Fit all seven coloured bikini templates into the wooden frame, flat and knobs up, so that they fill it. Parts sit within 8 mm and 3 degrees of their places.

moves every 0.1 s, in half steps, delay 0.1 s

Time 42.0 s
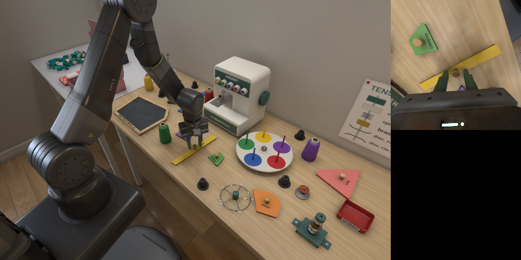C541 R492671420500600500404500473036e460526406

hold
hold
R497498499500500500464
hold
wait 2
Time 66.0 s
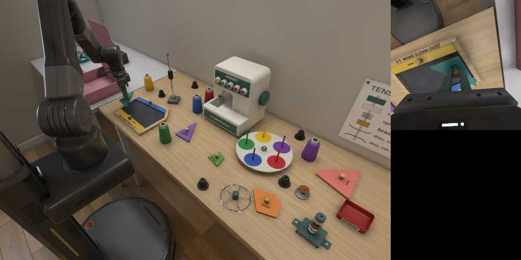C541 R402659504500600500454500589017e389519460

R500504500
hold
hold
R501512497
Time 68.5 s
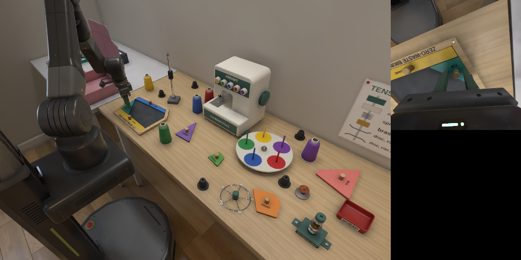C541 R402669504500600500454500589036e388526468

R567442467500510500500
R589452460500510500500
R598468456500510500500
R602480455500510500500
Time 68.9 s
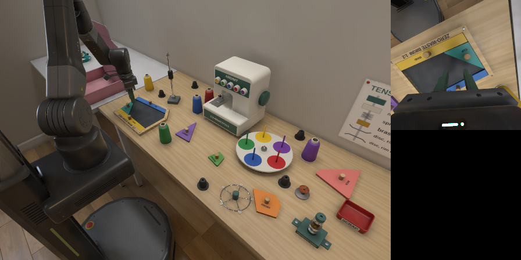C541 R414658498500600500460500592036e397517458

R602484455500510500500
R602486455499510498500
R604486454499510498500
R604486454499510498500
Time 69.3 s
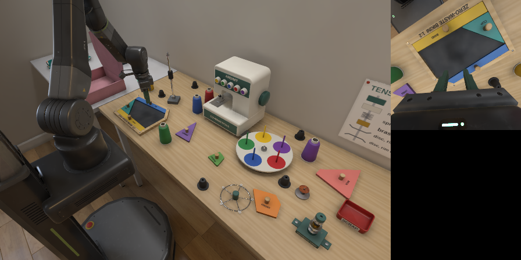C541 R436655489500600500467500594036e411514453

R602486455499512498500
R591486460502512499500
R578488465502510499500
R553492474499508498500
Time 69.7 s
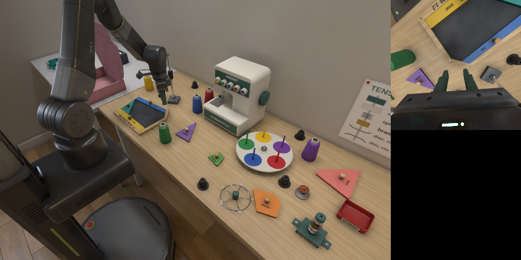C541 R458652480500600500475500597036e423514447

R532496483
R514498493
hold
hold
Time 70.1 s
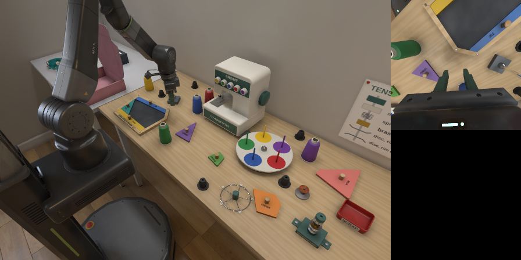C541 R466651476500600500478500598036e428514445

hold
hold
hold
R497500499
hold
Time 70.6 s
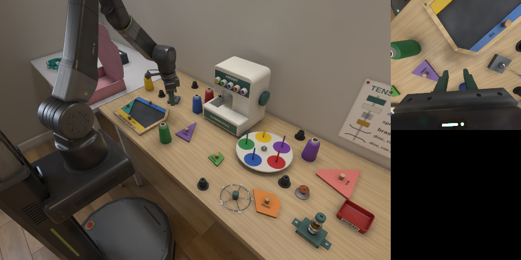C541 R466651476500600500478500598036e428514445

hold
R498498497
hold
R499498498 B500499500
B500494500
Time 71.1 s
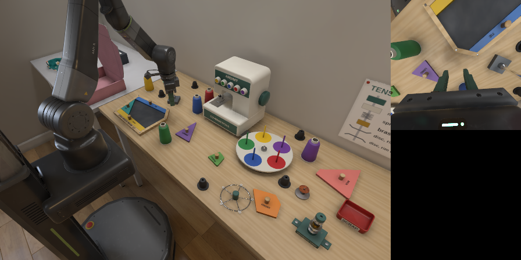C541 R466651476500600500478500598036e428514445

B500484500
B500471500
B499459500
B499450500
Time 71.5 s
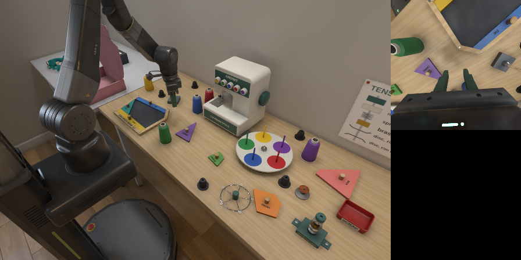C541 R470651472501600499478501598036e432514440

B499443501
B500438501
B500435500
B499434500
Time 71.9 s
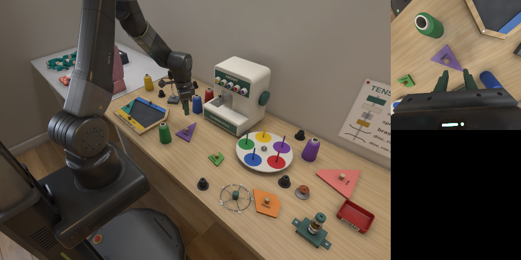C541 R486651454500600500478500598036e447514422

B499435500
B499438501
B500444500
B500452500
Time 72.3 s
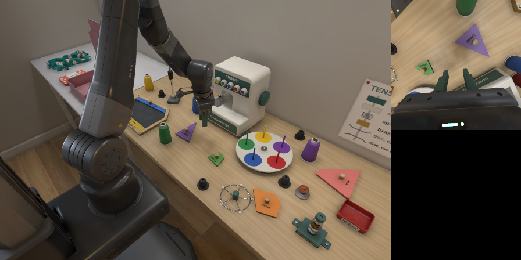C541 R504651433500600500478500598036e466514402

B500462500
B499472501
B499484500
hold
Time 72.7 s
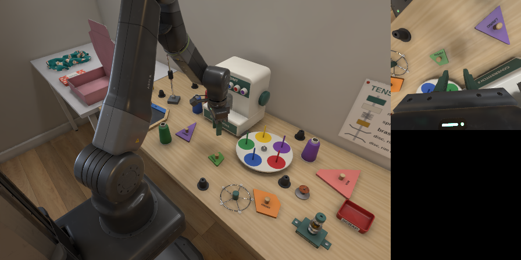C541 R516651420500600500478500598036e477514389

hold
hold
hold
hold
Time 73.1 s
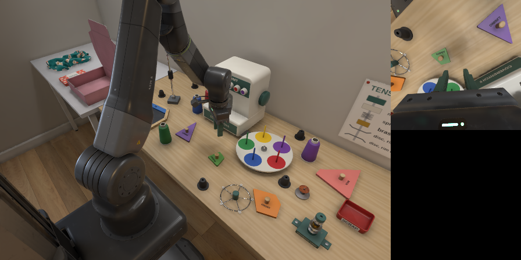C541 R516651419500600500478500598036e478514388

R518494490500504500500
R540488480500508500500
R571482466500516500500
R595478455500520500500
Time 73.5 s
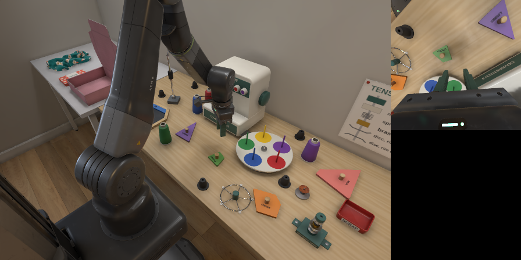C541 R520650417500600500481500598036e480514386

R608478449500522500500
R608482449500520500500
R609490451499516498500
R612496451501514497500
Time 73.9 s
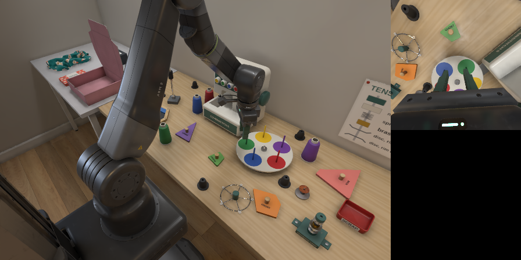C541 R542646408500600500496500600036e491515380

R612498451502512499500
R611500450500510500500
R611500450499508498500
R610500452499508498500
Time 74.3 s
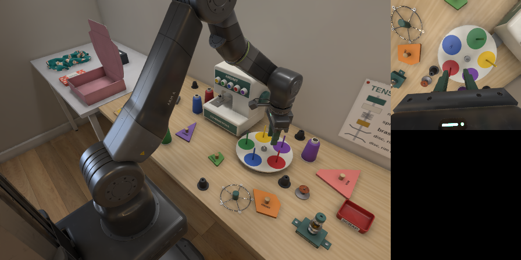C541 R567645397500600500505500600036e505521375

R610504452499510498500
R610512452499510498500
R607516452500508500500
R607520452500508500500
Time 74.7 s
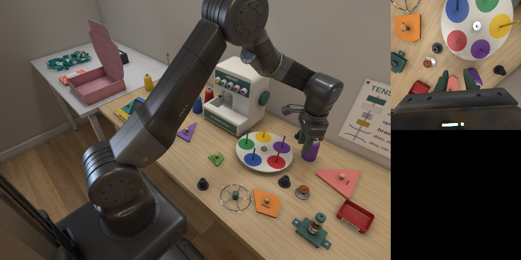C541 R591647387500600500512500599036e519531370

R609526454501508497500
R604532457501508497500
R586542464499508498500
R564548474
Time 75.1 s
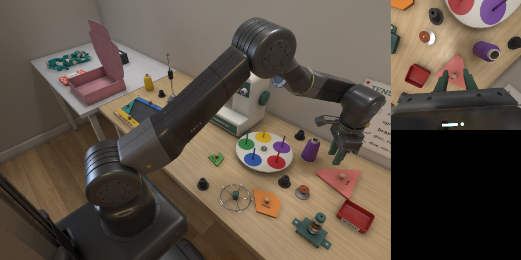C541 R614653377500600500517500598036e534548366

R536542485
R514530493501502497500
R502514499
R497504499
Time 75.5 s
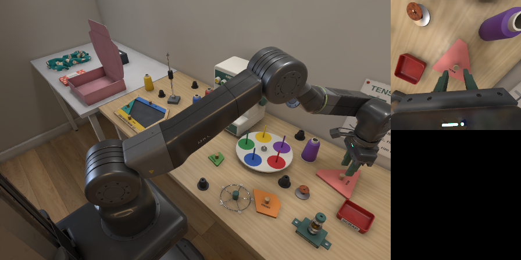C541 R624662373500600499520501598036e541561364

hold
hold
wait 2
R497496502
hold
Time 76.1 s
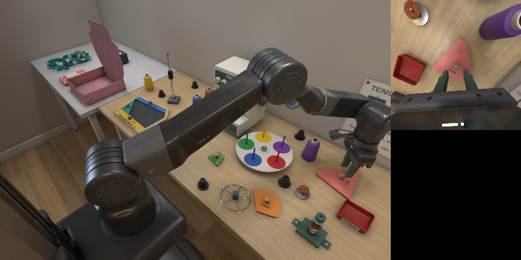C541 R624663373500600500520500598036e541561364

R497496502
hold
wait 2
R498520501
R498540501
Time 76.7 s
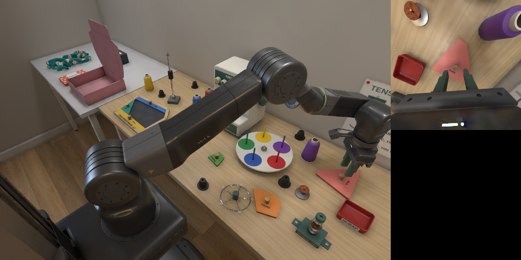C541 R624662373501600500520500598036e541561364

R497544499
R497532499
R497522499
R498510501
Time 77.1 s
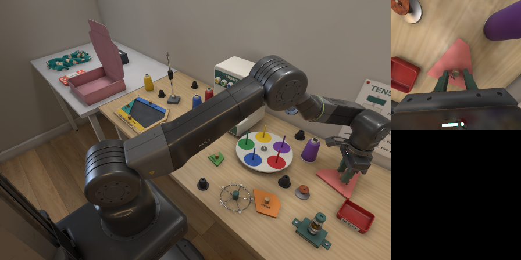C541 R624671373500600500520500598036e543566365

hold
hold
R497498499500500500464
hold
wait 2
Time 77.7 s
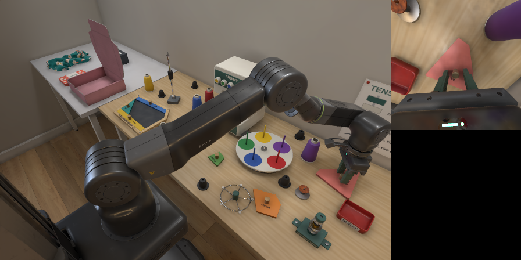C541 R624672374500600500520500598036e543567365

hold
hold
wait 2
R496476501
R492450503
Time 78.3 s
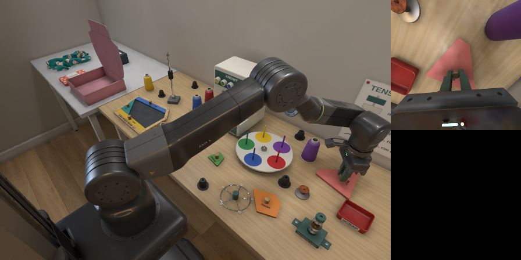C541 R624672374500600500520500598017e543567365

R479418505500498500500
R461400510
R438398515500496500500
R417412520500494500500
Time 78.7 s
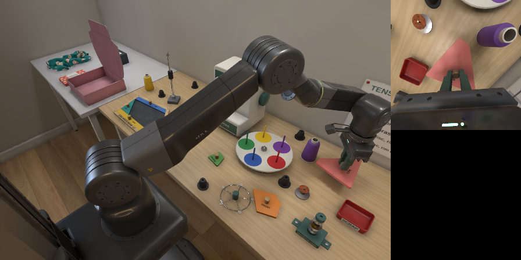C541 R618655375501600500519500598017e538555365

R399434525500492500500
R390450526500492500500
R383464530499492503500
R381474532499492503500
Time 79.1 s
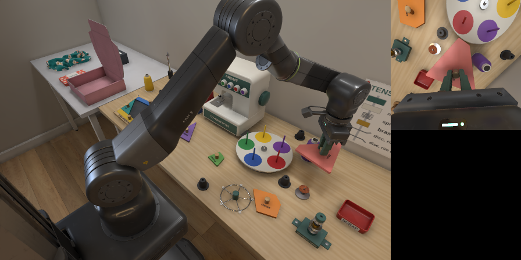C541 R597642380501600500514500599017e523533366

R382482536500490500500
R384484542500488500500
R384486547500486500500
R386490550501486502500
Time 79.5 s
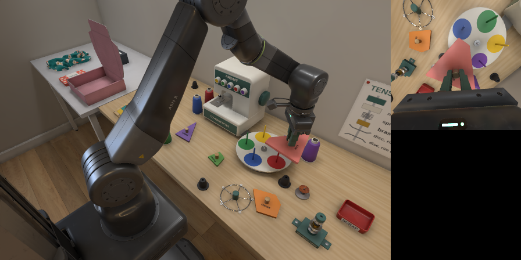C541 R572638388501600500506500600017e507519368

R390494555501486502500
R393498560500484500500
R394502564500482500500
R396502568501480502500
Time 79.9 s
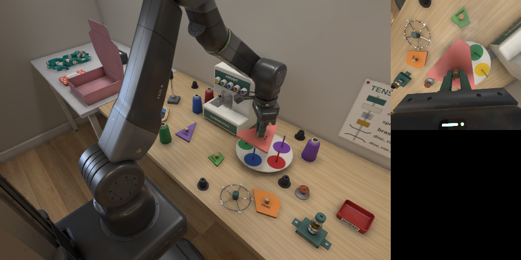C541 R549637401501600500494500600017e492512372

R399504568501480502500
R400504570500478500500
R398502571500476500500
R399500573501476502500
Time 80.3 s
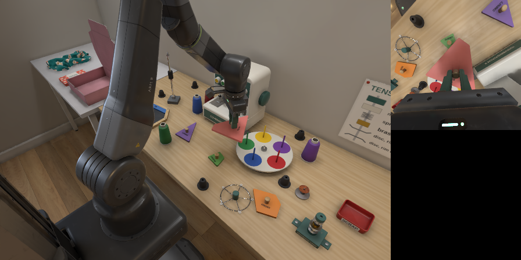C541 R527639416501600499478501598017e480509378

R402500573501474502500
R404500572501472502500
R403498575501472502500
R403498575501470502500
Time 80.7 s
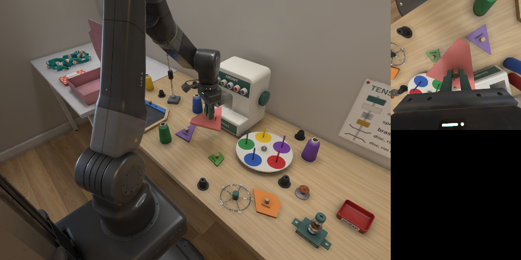C541 R506639431501600500460501592017e469509385

R404498576500470500500
R404496576500470500500
R404498576501468502500
R405502574501468502500
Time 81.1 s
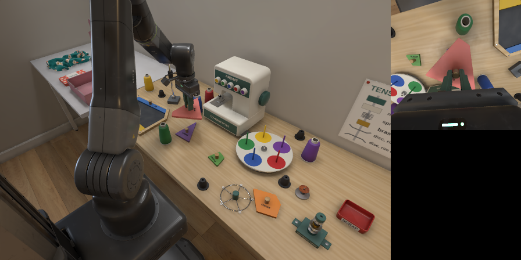C541 R485639448501600499440501580017e458511391

R405506574501468502500
R405508574501468502500
R405510574501468502500
R404512572500468500500
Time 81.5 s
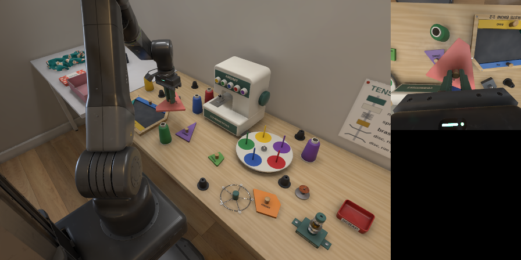C541 R465641464500600500423501564017e448516400

R404516572502470499500
R405520571501470502500
R407524570501468502500
R406528568501468502500
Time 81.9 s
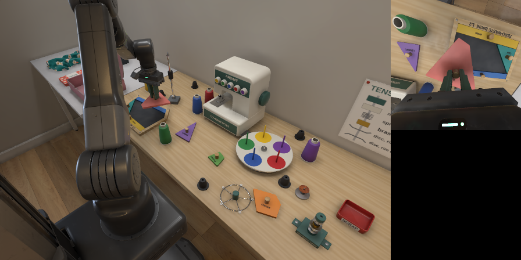C541 R444645480501600499410501544017e437524409

R406532568501470502500
R409538566503472501500
R424544556503476501500
R440548543500480500500
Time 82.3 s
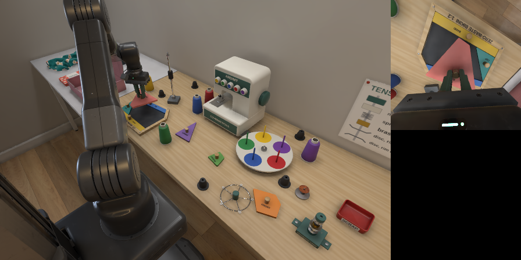C541 R424653495501600500403501524017e426537419

R465540523500488500500
R485528510
R497512499
R499502498501500502500
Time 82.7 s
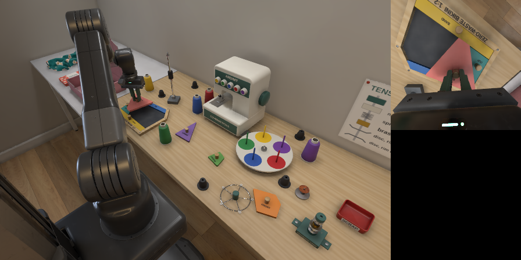C541 R418661500501600500401501516017e421547424

hold
hold
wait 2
R502498496
R504498495
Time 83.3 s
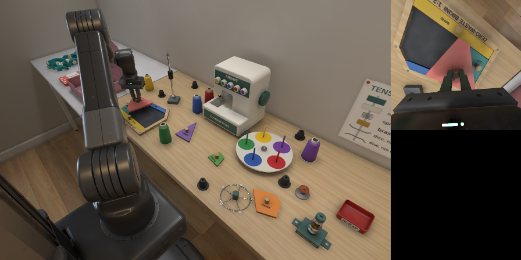C541 R417661500500600500401500516017e421548424

hold
hold
hold
R501512497
R502528499
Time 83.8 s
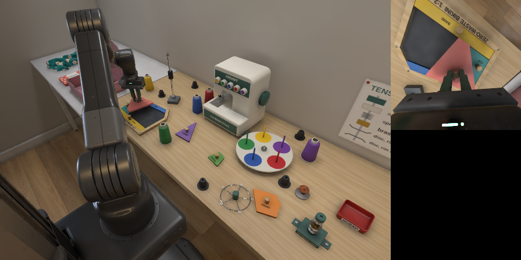C541 R418661500500600500401500516017e421547424

R502532499
R500528500
R499520498
R499516498
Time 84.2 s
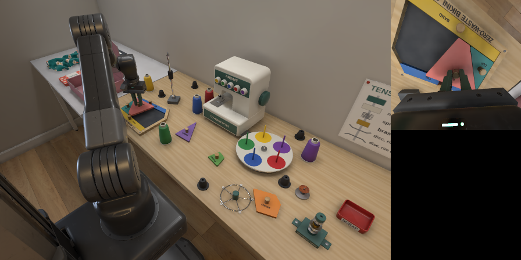C541 R418668500500600500401500516017e421551426

R497512499
R497510502
R497504502
hold
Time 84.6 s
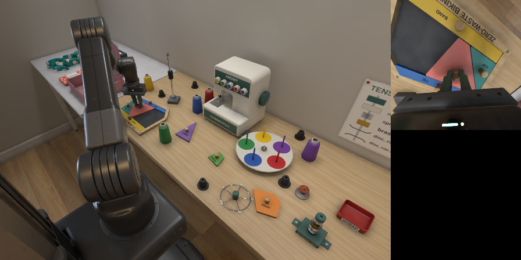C541 R417671500500600500401500516017e420554428

hold
hold
R501500497500500500519
hold
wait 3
